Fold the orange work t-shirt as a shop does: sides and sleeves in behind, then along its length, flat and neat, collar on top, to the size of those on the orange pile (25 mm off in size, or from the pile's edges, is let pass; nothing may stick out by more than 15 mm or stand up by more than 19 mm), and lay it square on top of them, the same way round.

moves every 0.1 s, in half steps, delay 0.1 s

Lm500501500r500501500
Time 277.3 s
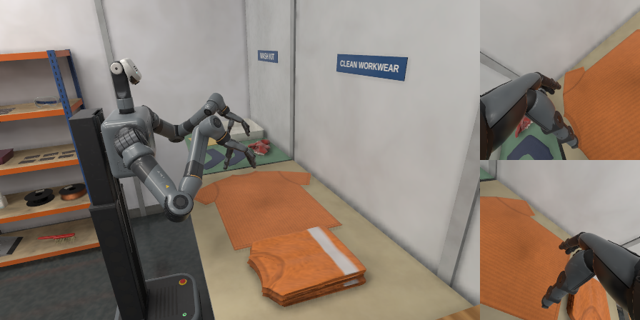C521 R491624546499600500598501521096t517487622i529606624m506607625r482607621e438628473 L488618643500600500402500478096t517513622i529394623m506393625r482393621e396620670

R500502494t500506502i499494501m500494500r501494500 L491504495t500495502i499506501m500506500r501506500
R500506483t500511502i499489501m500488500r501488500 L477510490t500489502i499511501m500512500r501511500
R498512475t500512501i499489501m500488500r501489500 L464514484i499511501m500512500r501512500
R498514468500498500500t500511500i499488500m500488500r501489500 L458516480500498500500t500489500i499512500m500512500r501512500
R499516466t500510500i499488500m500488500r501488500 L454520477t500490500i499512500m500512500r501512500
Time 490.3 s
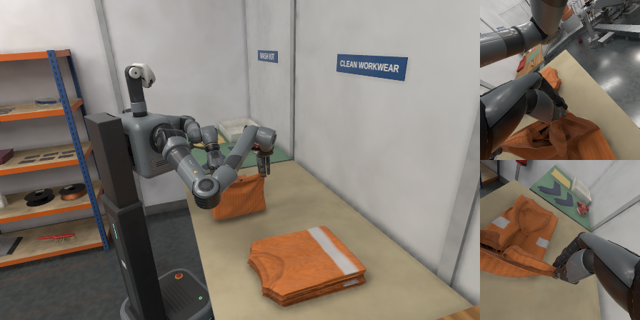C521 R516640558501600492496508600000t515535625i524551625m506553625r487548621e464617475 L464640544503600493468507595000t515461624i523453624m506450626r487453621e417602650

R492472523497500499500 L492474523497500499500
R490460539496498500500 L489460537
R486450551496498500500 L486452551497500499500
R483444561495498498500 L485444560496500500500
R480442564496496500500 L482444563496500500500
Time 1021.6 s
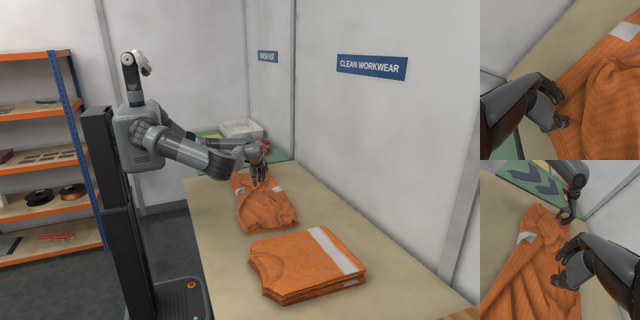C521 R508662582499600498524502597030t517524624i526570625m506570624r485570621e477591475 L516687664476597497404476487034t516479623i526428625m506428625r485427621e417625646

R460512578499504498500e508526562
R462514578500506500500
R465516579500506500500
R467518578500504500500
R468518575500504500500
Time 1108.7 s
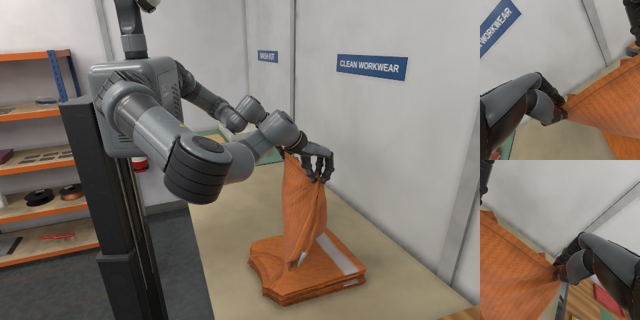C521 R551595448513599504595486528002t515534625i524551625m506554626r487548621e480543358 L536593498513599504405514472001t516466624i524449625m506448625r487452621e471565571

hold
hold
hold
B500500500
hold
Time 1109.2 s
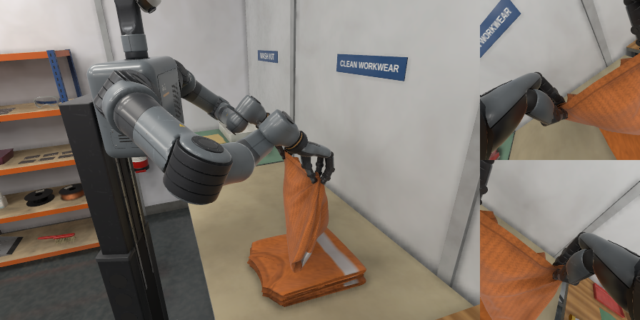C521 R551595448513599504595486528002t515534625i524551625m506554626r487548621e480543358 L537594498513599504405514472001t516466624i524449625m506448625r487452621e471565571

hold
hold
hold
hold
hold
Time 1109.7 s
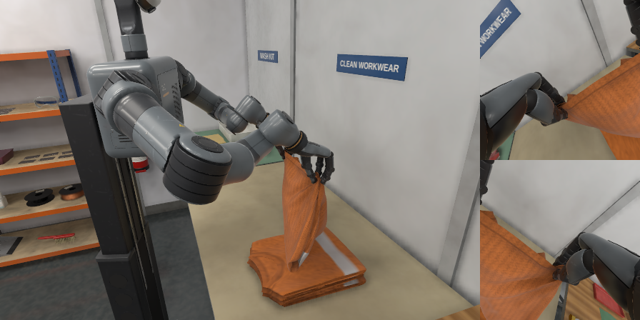C521 R551595448513599504595486528002t515534625i524551625m506554626r487548621e480543358 L537594498513599504405514472001t516466624i524449625m506448625r487452621e471565571

hold
hold
hold
hold
hold
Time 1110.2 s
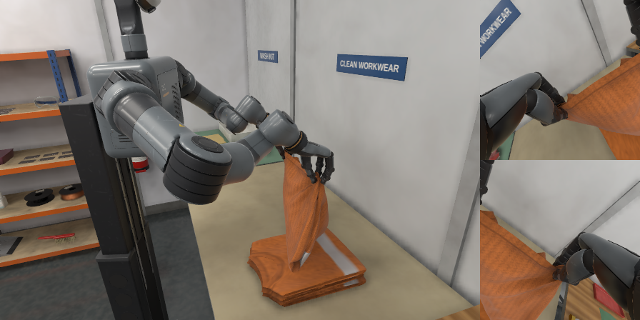C521 R551595448513599504595486528002t515534625i524551625m506554626r487548621e480543358 L537594498513599504405514472001t516466624i524449625m506448625r487452621e471565571

hold
hold
hold
hold
hold
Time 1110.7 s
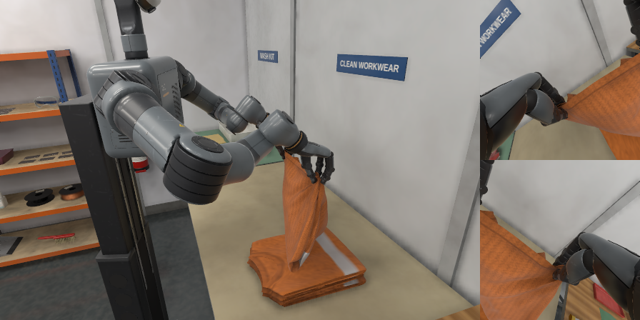C521 R551595448513599504595486528002t515534625i524551625m506554626r487548621e480543358 L537594498513599504405514472001t516466624i524449625m506448625r487452621e471565571

hold
hold
hold
hold
hold
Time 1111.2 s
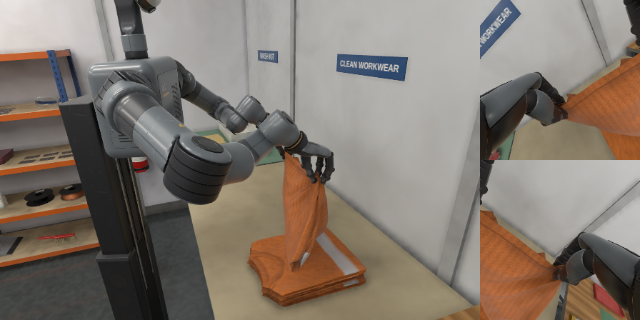C521 R551595448513599504595486528002t515534625i524551625m506554626r487548621e480543358 L537594498513599504405514472001t516466624i524449625m506448625r487452621e471565571

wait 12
R512500502 L512500502
R524502506501500497500 L523500504501502497500
R533502508500500496500 L533502506
R539502510500500496500 L536504509500498496500
R542500509500498496500 L540502508502498495500
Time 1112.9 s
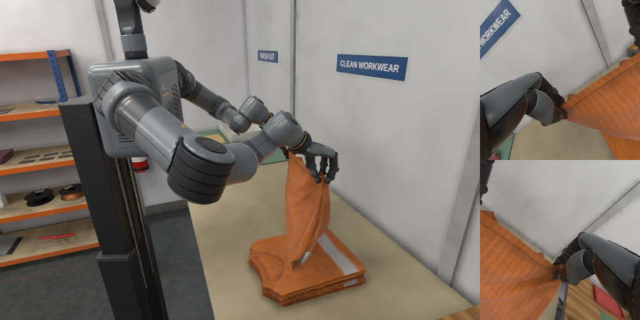C521 R555595449515599504595485528002t515534625i524551625m506554626r487548621e482544360 L541594499514599504405515472001t516466624i524449625m506448625r487452621e472564571

R545500510502498495500 L542500507502498495500
R549500508502498495500 L544502508500498496500
R551502510502498495500 L547504509501498493500e516490496
R552502511501498493500 L551502510
R555502513501498493500e521502526 L554502511502498495500
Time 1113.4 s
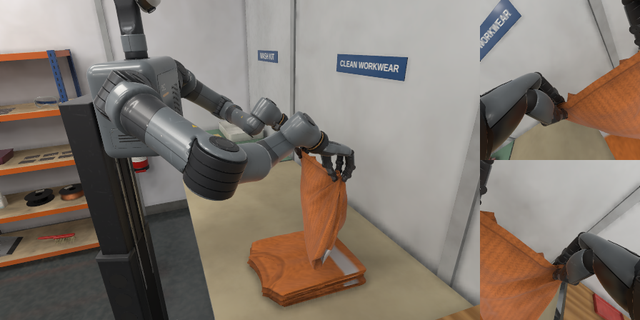C521 R569596451518598506594481529002t515534625i524551625m506554626r487548621e487546366 L553595501519598506406520471001t516466624i524449625m506448625r487452621e476563569

R556502512502498495500e523500530 L554502511501498493500
R558502511502498495500e522502532 L554502511501500493500
R558502511503498492500e520506533 L554502511501500493500
R557502514503498492500e520506535 L554504511501498493500
R557502514501498493500 L556504510501498493500
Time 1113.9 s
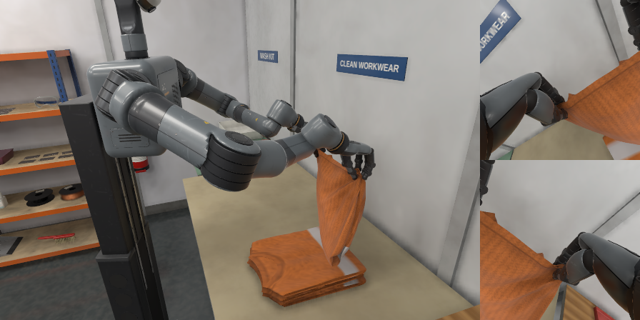C521 R585597455524597508592475531002t515534625i524551625m506554626r487548621e493547375 L569595504524597508408525470001t516466624i524449625m506448625r487452621e480561566

R558502511501498493500 L556504510501498493500
R556502512501500493500 L554502511501498493500
R555502513502500495500 L551502510501498493500
R554500511504498494500 L549502508501498493500
R551502510503498492500 L547502509502498495500
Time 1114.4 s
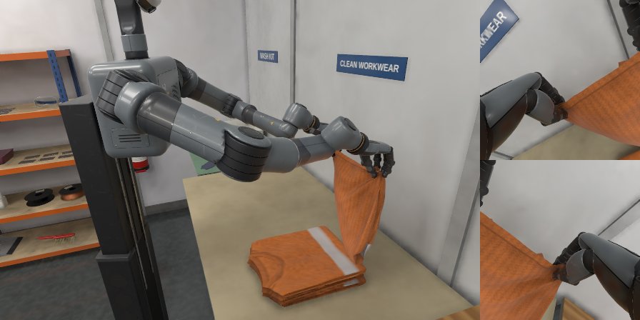C521 R601598458528595510590470531002t515534625i524551625m506554626r487548621e499548386 L584596507529595510410531469001t516466624i524449625m506448625r487452621e486561561

R548502511501498493500 L546502507502498495500e521488483
R545502510502498495500 L544500508502498495500e519490484
R542502509 L540500508502500495500e515496483
R538502508500500496500 L535502507500500496500e512498482
R533500506500500496500 L531500507500498496500e511496485
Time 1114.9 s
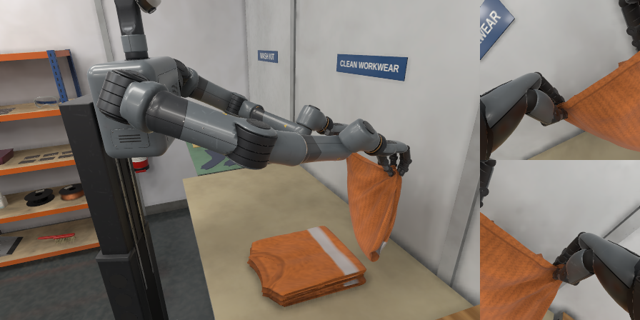C521 R616599461533594512588465532002t515534625i524551625m506554626r487548621e503547402 L598597509533594513412535468001t516466624i524449625m506448625r487452621e491559555

R526500505500500496500 L526500505500498496500
R516498502 L514498503
hold
hold
L497500499
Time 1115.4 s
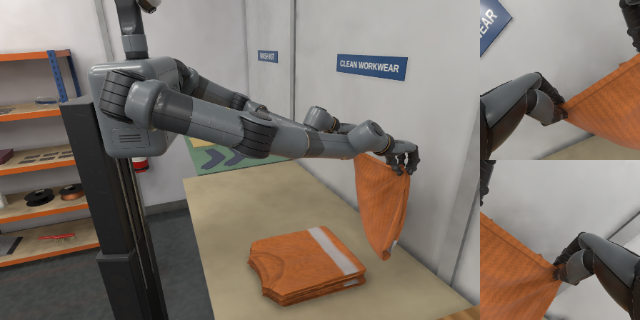C521 R621599462535593513587463533002t515534625i524551625m506554627r487548621e504546408 L603597510535593513413537467001t516466624i524449625m506448625r487452621e493558553

hold
hold
hold
hold
L497498499
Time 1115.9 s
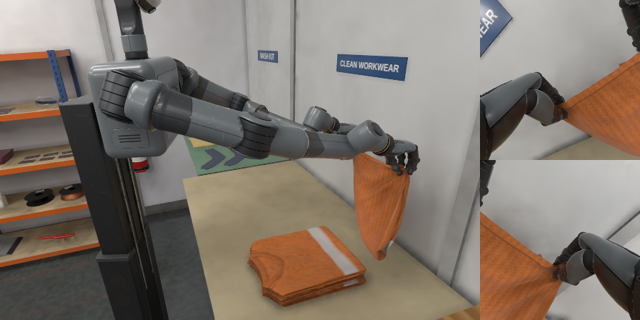C521 R621599462535593513587463532002t515534625i524551625m506554627r487548621e504546408 L603598510535593513413537467001t516466624i524449625m506448625r487452621e493559553

hold
hold
hold
hold
hold
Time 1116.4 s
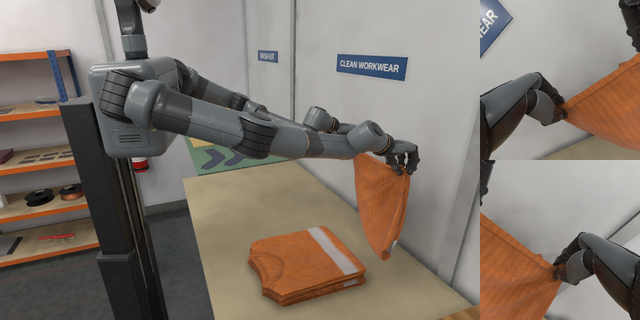C521 R621599462535593513587463532002t515534625i524551625m506554627r487548621e504546408 L602597510535593513413537467001t516466624i524449625m506448625r487452621e493559553

hold
hold
hold
hold
hold
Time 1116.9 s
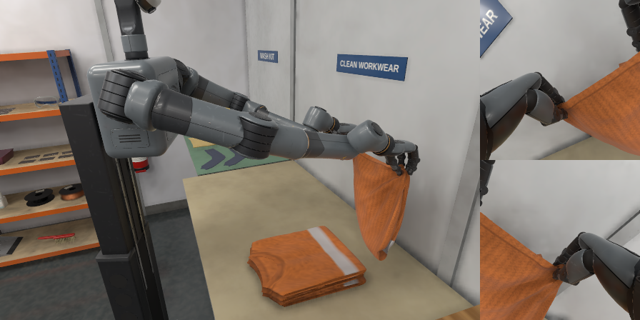C521 R621599462535593513587463532002t515534625i524551625m506554627r487548621e504546408 L602597510535593513413537467001t516466624i524449625m506448625r487452621e493559553

R499498503502496499500 L496500500500498500500
R500498504503494501500 L494500500500496500500
R500496504501494502500 L491498499500496500500
R500496504500494500500 L489498500500494500500
R499498507500492500500 L488498503501492502500
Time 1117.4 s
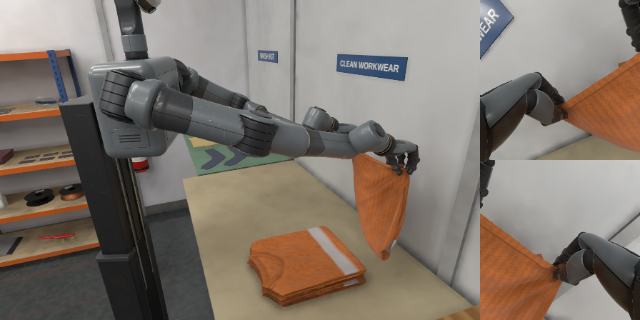C521 R621599462534593515586463535002t515534625i524551625m506554627r487548621e505545409 L601597510535593514414537465001t516466624i524449625m506448625r487452621e493559553

R499500507498492501500 L487498501501492502500
R499498507498492501500 L487498501500492500500
R500498506500492500500 L486498502500492500500
R499498507501492502500 L486498502500492500500
R499496507501492502500e507474512 L487498501501492502500
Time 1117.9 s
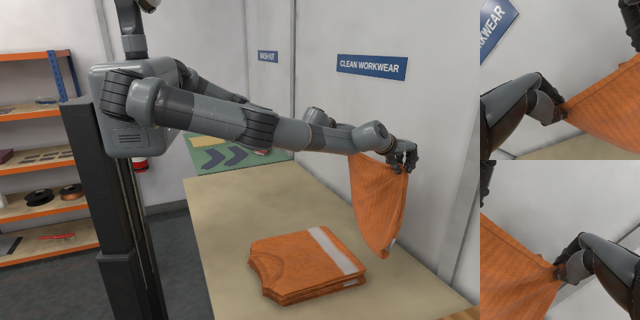C521 R621599464533593517583463541002t515534625i524551625m506554627r487548621e506542410 L598597511533593516416537459001t516466624i524449625m506448625r487452621e492560552

R499498507498492501500e505476513 L487498501501494502500
R499498507498494501500e503484514 L489498500500494500500
R498498505500494500500e504490511 L492500501500494500500
R500498504500496500500e500492511 L494498500500496500500
R499498503
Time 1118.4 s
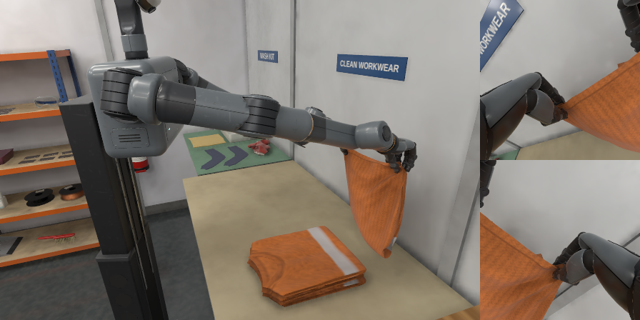C521 R621598466531593519581463547002t515534625i524551625m506554627r487548621e507537414 L595597511531593518419536454001t516466624i524449625m506448625r487452621e492561551

L497500499500498500500
hold
hold
L498498501
R499500498500498500500
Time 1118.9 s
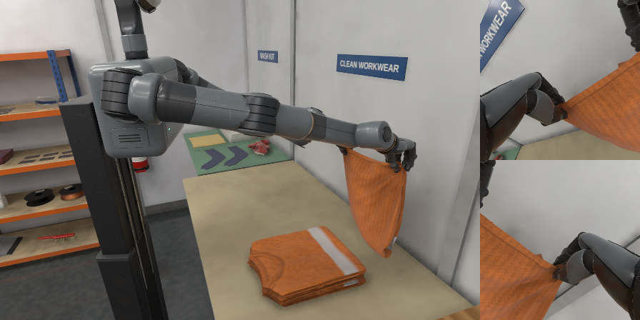C521 R621598467531593519580464547002t515534625i524551625m506554626r487548621e507537415 L594597511531593519420536453001t516466624i524449625m506448625r487452621e492561551

hold
R498498501
L500500500
R500506500e500506500 L500506500e501504502
R500520500e500522500 L499520498e501518502
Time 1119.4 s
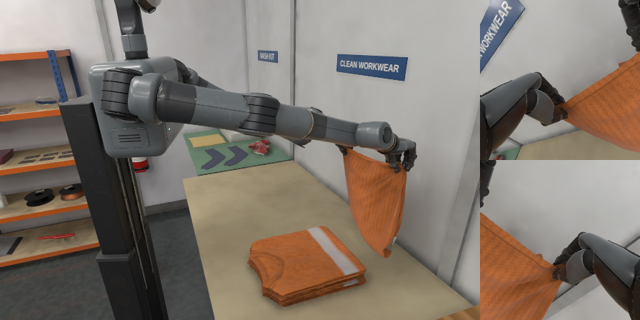C521 R621598466531593519580464548002t515534625i524551625m506554626r487548621e507537415 L594597511531593519420536453001t516466624i524449625m506448625r487452621e492561551

R498536501e500536500 L500536500e500536500
R500548500e499546507 L500548500e497544499
R500550500e497548510 L500550500e497544499
R500542500e500542504 L500542500e500540500
R500540500e499540503 L497540499e500540500
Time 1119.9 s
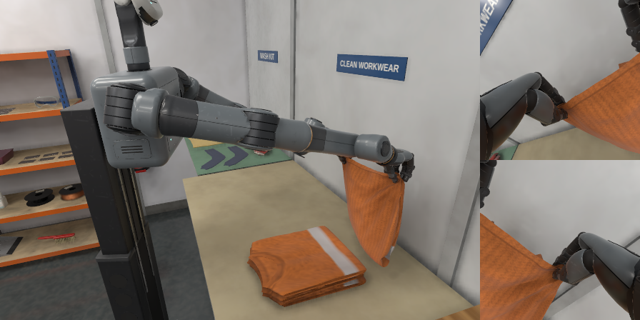C521 R621610467531593519580464548002t515534625i524551625m506554626r487548621e507549416 L595609511531593519420536453001t516466624i524449625m506448625r487452621e492572551

R499538498e500542500 L497538499e501542502
R499538498e501542497 L497540499e500542500
R500536500e500538496 L500536500e501540502
R500528500e503530490 L500526500e501536502
Re501514491 L500510500
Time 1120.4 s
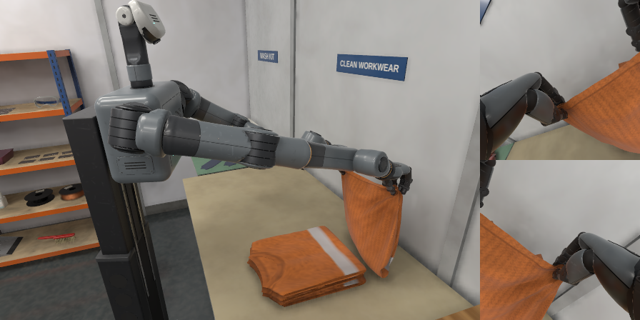C521 R621620466531593519580464548002t515534625i524551625m506554626r487548621e507558416 L594619511531593519420536453001t516466624i524449625m506448625r487452621e492581551

hold
hold
hold
hold
hold
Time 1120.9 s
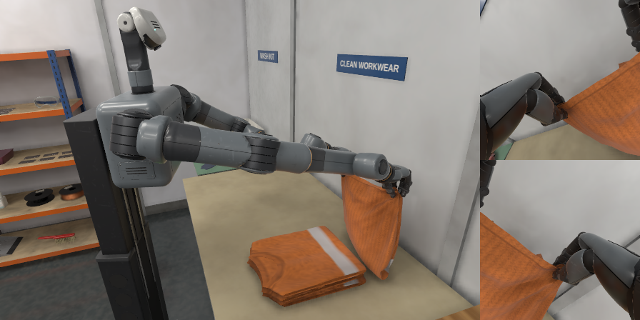C521 R621621466531593519580464548002t515534625i524551625m506554626r487548621e507560415 L594620511531593519420536453001t516466624i524449625m506448625r487452621e492584551

hold
hold
hold
hold
hold
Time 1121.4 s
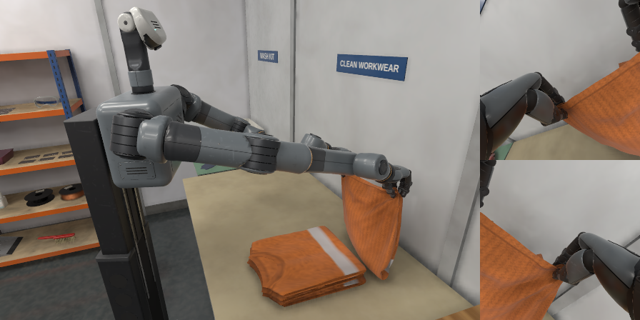C521 R621621466531593519580464548002t515534625i524551625m506554626r487548621e507560415 L594620511531593519420536453001t516466624i524449625m506448625r487452621e492584551

hold
hold
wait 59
R497498499500502500500
R491498495500504500500 L493500499500502500500
R483500494500504500500 L486498497500504500500
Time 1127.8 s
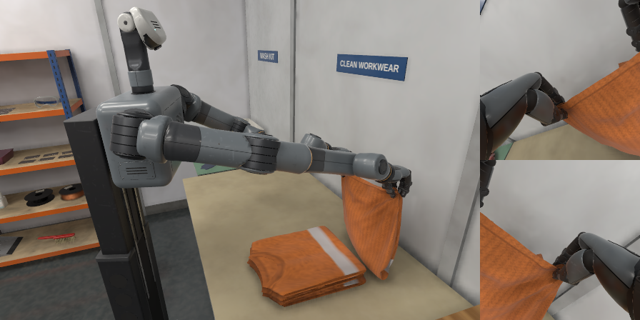C521 R620621466531593519581464547002t515534625i524551625m506554627r487548621e507559412 L594620511531593519420536453001t516466624i524449625m506448625r487452621e492584552

R474502493500504500500 L481498497500504500500
R467500492499506498500 L477498496500506500500
R463498489501508497500 L473500496500506500500
R460496486502508499500 L470498495500506500500
R457496485500506500500 L469498493500508500500
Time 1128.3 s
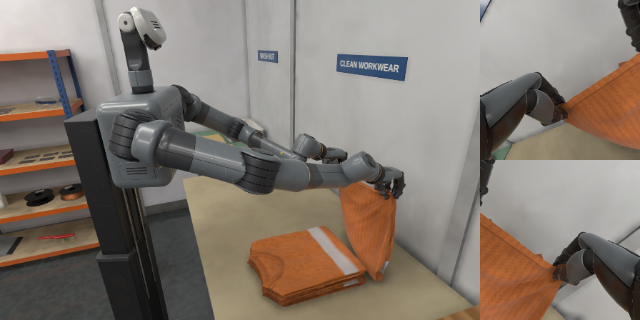C521 R613622464532593516583464543002t515534625i524551625m506554627r487548621e504566399 L589620510532593517417536457001t516466624i524449625m506448625r487452621e489585555

R455498486500506500500 L467500492498508501500
R453500484500508500500 L464500491498508501500
R450500483500508500500 L462500492500508500500e485498521
R448500484500506500500 L461500490500508500500
R448502484500506500500 L459500489501508502500
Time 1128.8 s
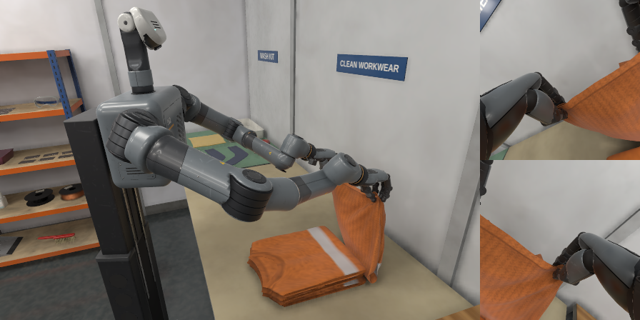C521 R599621460533593514586464536002t515534625i524551625m506554627r487548621e496573383 L579620508533593514414536463001t516466624i524449625m506448625r487452621e483586562

R446504483501508502500e475510460 L459502489501508502500
R445508481499508503500 L458506487499506503500
R445512481499506503500 L455512486499506503500
R446516483501506502500 L454516486499506503500
R446520483499504503500 L455520486498506501500e481506512
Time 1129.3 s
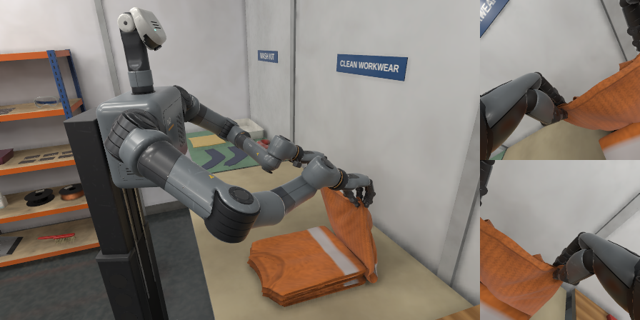C521 R586623456533594512588465531002t515534625i524551625m506554627r487548621e490576375 L569622504533594512412535469001t516466624i524449625m506448625r487452621e479588565

R448524482499504503500 L455524486499504503500e484506509
R452528483499504503500 L457526485
R454532482499502503500 L457530485499502503500
R457534483498502505500 L459534484500502504500
R458536482e477506481 L459536484500502504500
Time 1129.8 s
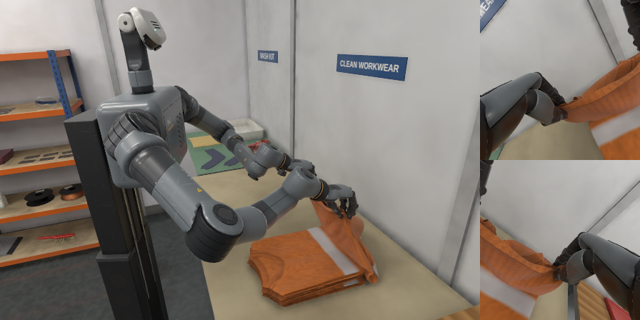C521 R572630451532594510590467528002t515534625i524551625m506554627r487548621e481580368 L557628500532594510410533472001t516466624i524449625m506448625r487452621e473590567

R460536486500500504500 L459534484498502505500
R460536486498500505500 L459536484498500505500
R462536485498500505500 L462534485498500505500
R464536484498500505500 L462536485498500505500e490510496
R464534486498500505500 L466534486498500505500
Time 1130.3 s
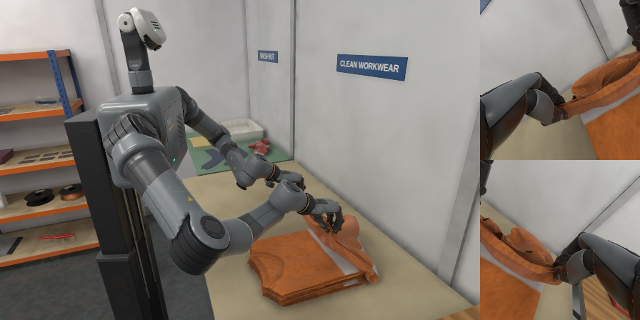C521 R561640447528596508592471528002t515534625i524551625m506554626r487548621e475583363 L546639496527596508408528472001t516466624i524449625m506448625r487452621e469595566

R467534487499500507500 L467534487500500504500
R469532487499500507500 L468532489499500507500
R471528488498500505500 L470528489
R472528490498500505500 L473526487498500505500
R475524491498500505500 L474524489498500505500
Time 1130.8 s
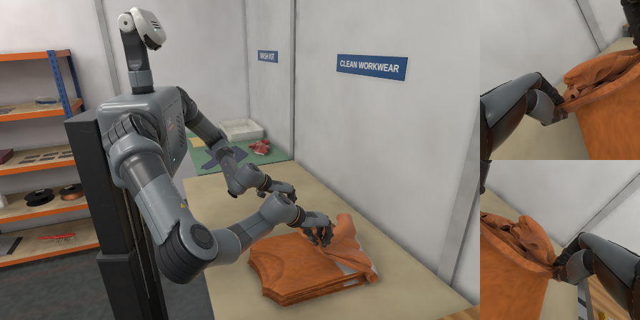C521 R552649443523597506593477528002t515534625i524551625m506554626r487548621e469585361 L537648492523597507407524472001t516466624i524449625m506448625r487452621e465599564

R477522490500500504500 L477522492498500505500
R479520491500500504500 L480520493500500504500
R484516493500500504500 L484514493500500504500
R492508497499500503500 L492506497
hold
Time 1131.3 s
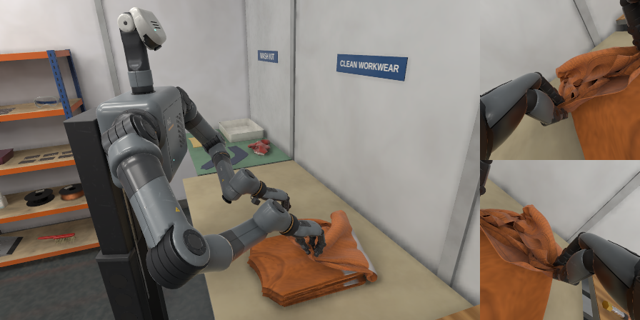C521 R546655441518598506594481528002t515534625i524551625m506554626r487548621e466586359 L531654490518598506406519471001t516466624i524449625m506448625r487452621e463601563

hold
hold
hold
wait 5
R495504498e501494497 L493502499
R490508496 L488508498
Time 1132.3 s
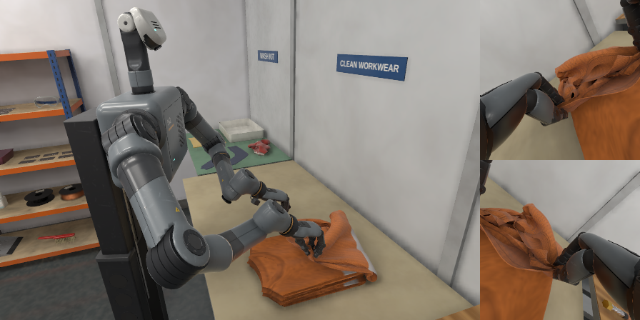C521 R545656441518598505594481528002t515534625i524551625m506554626r487548621e466586359 L530654490518598506406519471001t516466624i524449625m506448625r487452621e463601563

R484512493501500502500 L485512495498502501500
R483516494 L484514493
R483516494499500503500 L483516494501500502500e499502498
R480516493 L480516493501500502500
R480518493499502503500 L480516493499500503500
